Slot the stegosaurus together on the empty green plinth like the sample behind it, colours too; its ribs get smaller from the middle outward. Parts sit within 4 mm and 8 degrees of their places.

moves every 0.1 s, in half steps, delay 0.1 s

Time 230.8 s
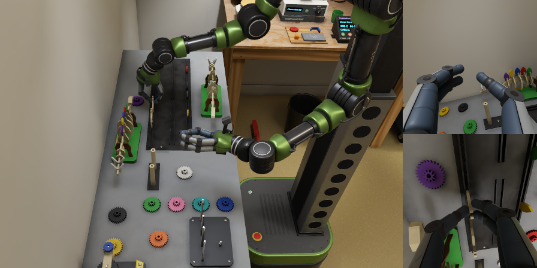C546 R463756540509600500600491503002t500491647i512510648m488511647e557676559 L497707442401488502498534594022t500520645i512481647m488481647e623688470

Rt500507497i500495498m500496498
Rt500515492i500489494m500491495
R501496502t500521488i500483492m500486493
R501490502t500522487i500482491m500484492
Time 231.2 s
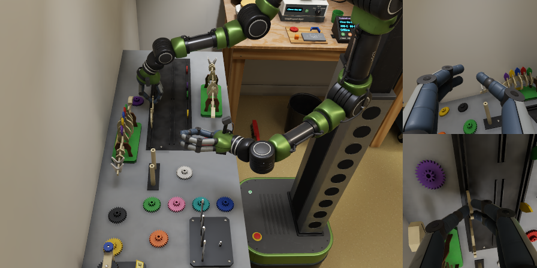C546 R463756540509600500600491503000t500493645i512509647m488510646e557676559 L497707442401488502498534594022t500520645i512481647m488481647e623688470

R503480500
R503476500t500520489
R503480500
R503488500
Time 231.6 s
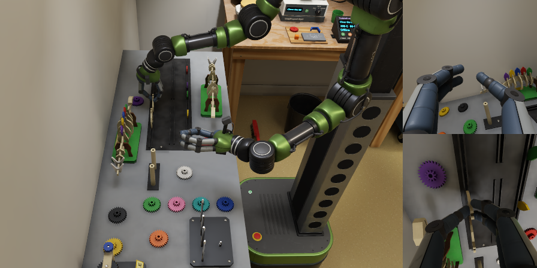C546 R463753540509600500600491503000t500494645i512509647m488510646e558677559 L497707442401488502498534594022t500520645i512481647m488481647e623688470

hold
hold
hold
R511474505500508500500
R524452510500518500500
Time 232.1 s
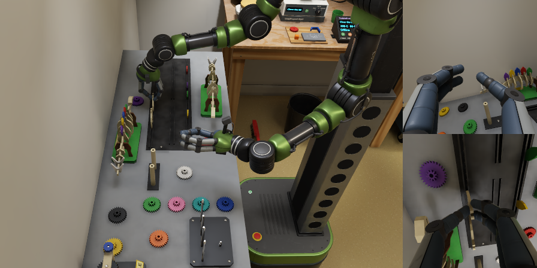C546 R463751540509600500600491501000t500494645i512509647m488510646e558677560 L497707442401488502498534594022t500520645i512481647m488481647e623688470

R553438523499540498500
R586438537499562498500
R609440545499580498500
R619440550499588498500
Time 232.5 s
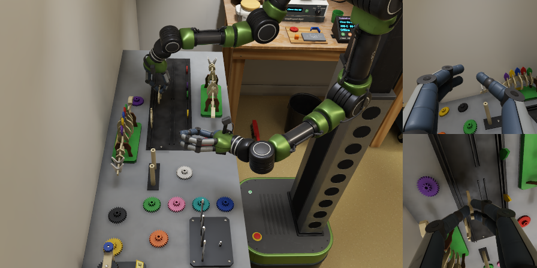C546 R474742545509600497596490473000t500494645i512509647m488510646e570683562 L497707442401488502498534594022t500520645i512481647m488481647e623688470

R620442552499590498500
R620442552500592497500
R620444552500592497500
R622442551500592497500
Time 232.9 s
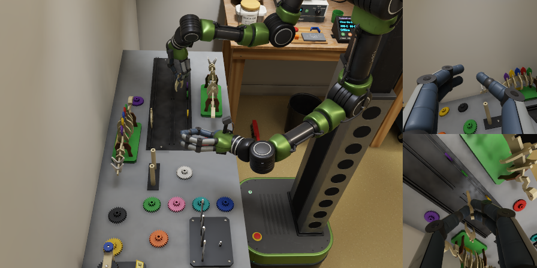C546 R494732553506599491570489429000t500494645i512509647m488510646e586688566 L497707442401488502498534594022t500520645i512481647m488481647e623688470

R622444551499592498500
R622446551497590500500
R621464549497586500500
R612488548498578501500
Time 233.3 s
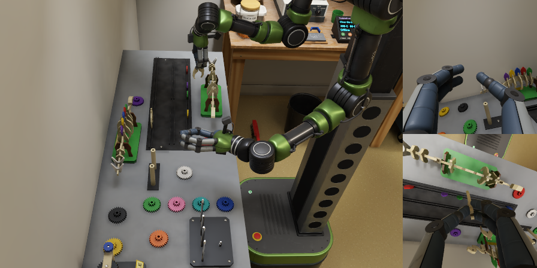C546 R514724561500599488526488404000t500494645i512509647m488510646e599690569 L497707442401488502498534594022t500520645i512481647m488481647e623688470

R583528534499558498500
R550558521501538494500
R523570508501520494500
R510564503
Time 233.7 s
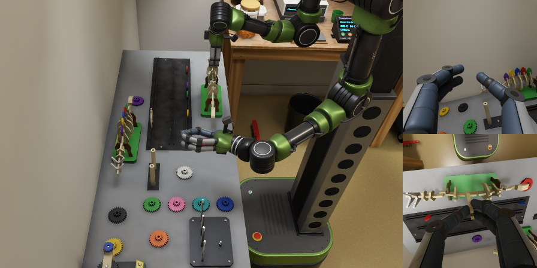C546 R524730566498599488499488401000t500494645i512509647m488510646e608690571 L497707442401488502498534594022t500520645i512481647m488481647e623688470

R503542500
R503522500
hold
hold
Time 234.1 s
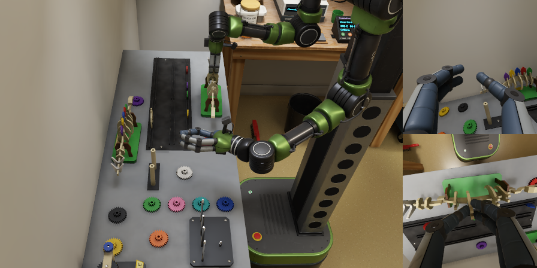C546 R524736566499599488498488401000t500494645i512509647m488510646e609690571 L497707442401488502498534594022t500520645i512481647m488481647e623688470

hold
hold
R502502499500502500500
R502504499
R502506499
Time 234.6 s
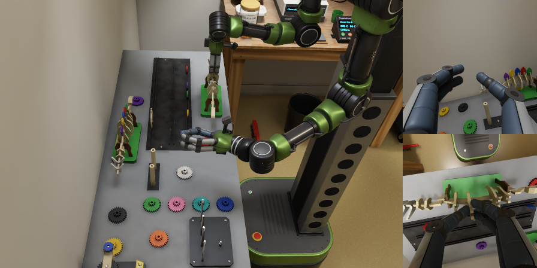C546 R524736566499599488497488401000t500494645i512509647m488510646e609690571 L497707442401488502498534594022t500520645i512481647m488481647e623688470

R502506499500502500500t500519490i500482491m500483492
R503506500
R503508500
R503508500
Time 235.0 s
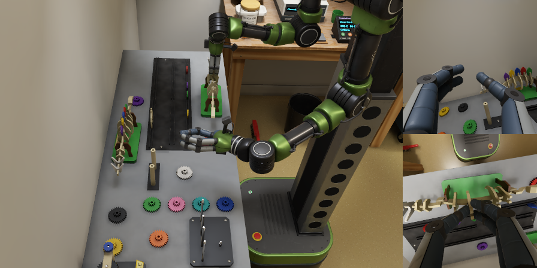C546 R524737566499599488496488401000t500493645i512509647m488510646e609690571 L497707442401488502498534594022t500520645i512481647m488481647e623688470

R503508500
R503510500
R503512500
R503512500
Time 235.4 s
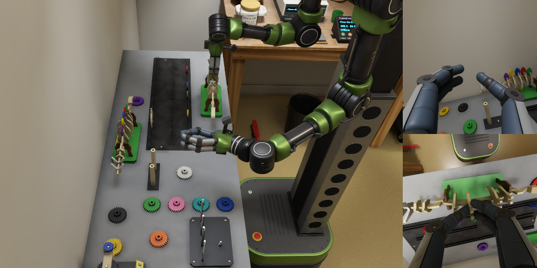C546 R524738566499599488496488401000t500493645i512509646m488510646e609690571 L497707442401488502498534594022t500520645i512481647m488481647e623688470

R503512500
R503512500
R503512500
R503512500
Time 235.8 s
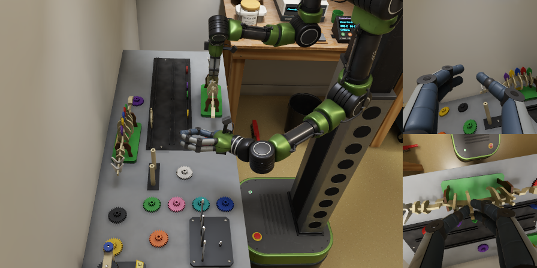C546 R524740566499599488496488401000t500493645i512509646m488510646e609690571 L497707442401488502498534594022t500520645i512481647m488481647e623688470

R503510500
hold
R503508500
hold
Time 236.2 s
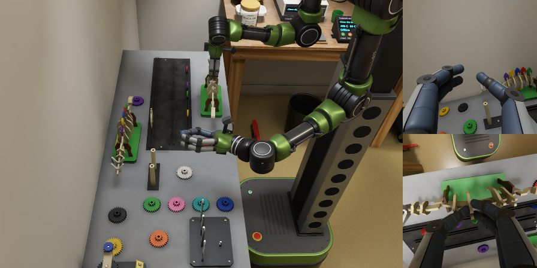C546 R524741566498599488496488401000t500493645i512509646m488510646e609690571 L497707442401488502498534594022t500520645i512481647m488481647e623688470

hold
R503504500
hold
R503502500t500510495i500491496m500491496
R502500499t500501500i500499500m500499500
R500498497t500499500i500501500m500501500
R501496494t500498500i500503500m500503500
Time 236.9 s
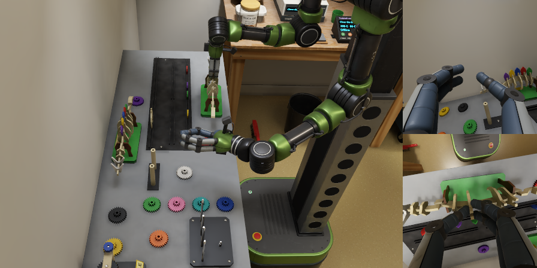C546 R524741566499599488496488401001t500492646i512510647m488511647e609690571 L497707442401488502498534594022t500520645i512481647m488481647e623688470

R501492494t500497500i500504500m500504500
R502486496t500498499
R502474499i500501500m500500499
R502456499t500500499m500499500
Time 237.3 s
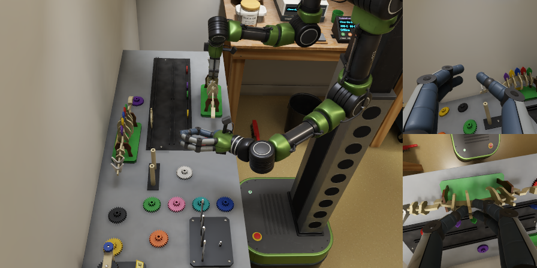C546 R524740565499599488496488401008t500488646i512513647m488514647e608690571 L497707442401488502498534594022t500520645i512481647m488481647e623688470

R503452493501498502500
R502462482504496499500
R501480477506496498500t500498500
hold
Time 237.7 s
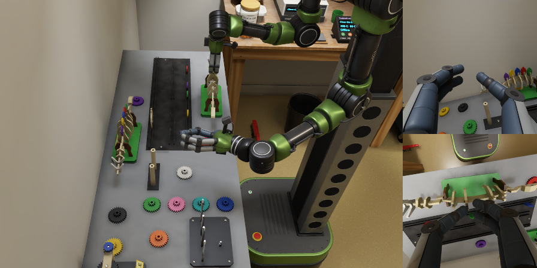C546 R524733564499599489498489401007t500488645i512513647m488513647e607690571 L497707442401488502498534594022t500520645i512481647m488481647e623688470

hold
R503498498
hold
hold
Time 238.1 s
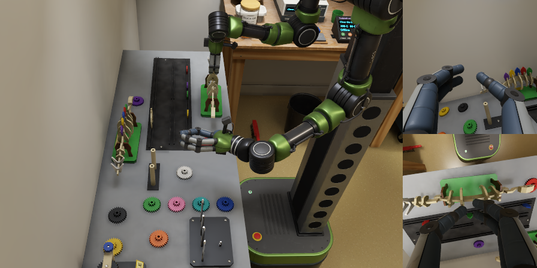C546 R524732562499600491498491400009t500486645i512513647m488513647e606690571 L497707442401488502498534594022t500520645i512481647m488481647e623688470

R503500500
hold
hold
R503500500
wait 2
R503504500
R506506501
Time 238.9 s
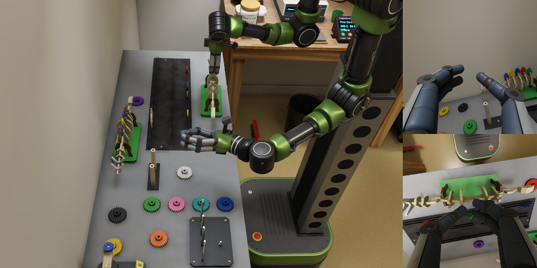C546 R524733562499600491498491400009t500486645i512513647m488513647e607690571 L497707442401488502498534594022t500520645i512481647m488481647e623688470

R506508501
R504508499
R503508500
R503508500
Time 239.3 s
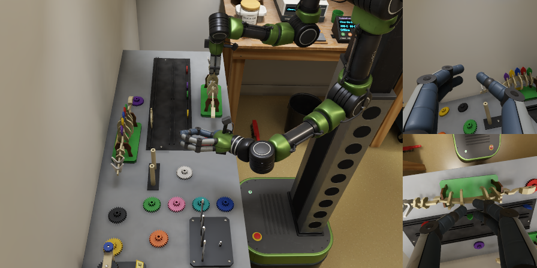C546 R524734562499600491498491400009t500487645i512513647m488513647e607690571 L497707442401488502498534594022t500520645i512481647m488481647e623688470

R503510500t500499501
R503512500
R503514500500498500500
R503512500
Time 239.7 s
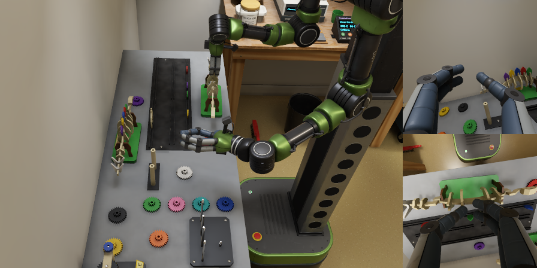C546 R525735562500600491498491400008t500488645i512513647m488513647e607690571 L497707442401488502498534594022t500520645i512481647m488481647e623688470

R503510500t500497501
R503508500500500500500t500497502
Rt500496502
hold
Rt500495502
hold
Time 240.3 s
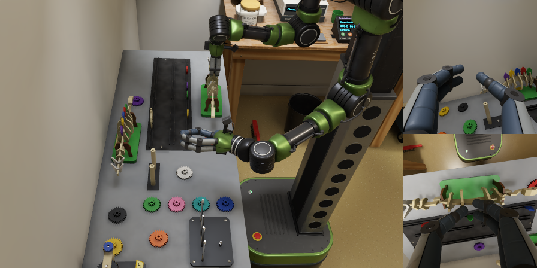C546 R525736562499600492499492400008t500488645i512513647m488513647e607690571 L497707442401488502498534594022t500520645i512481647m488481647e623688470

R503506500t500494503
R503502500500500500500
R503498500t500493503
R503492500
R503486500
R503478500
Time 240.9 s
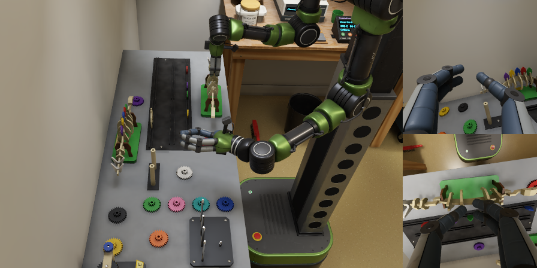C546 R525735562500600492499492400012t500483647i512513647m488513647e607690571 L497707442401488502498534594022t500520645i512481647m488481647e623688470

R503478500t500502499
R503484500t500504498
hold
hold
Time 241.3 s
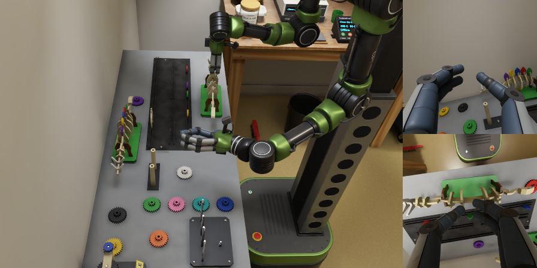C546 R525732562500600492499492400011t500484646i512513647m488513647e607690571 L497707442401488502498534594022t500520645i512481647m488481647e623688470

hold
Rt500501500
R499496498501498502500t500496500i500504500m500505500
R486486490500488503500t500490500i500511500m500511500
R467476477500474503500t500490500
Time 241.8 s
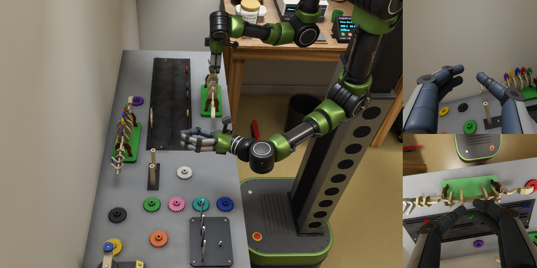C546 R523731561499600492502492400022t500480646i512519647m488519647e607690571 L497707442401488502498534594022t500520645i512481647m488481647e623688470

R437480456500452503500
R414490438500432503500
R396500427498420504500
R390504421496416505500
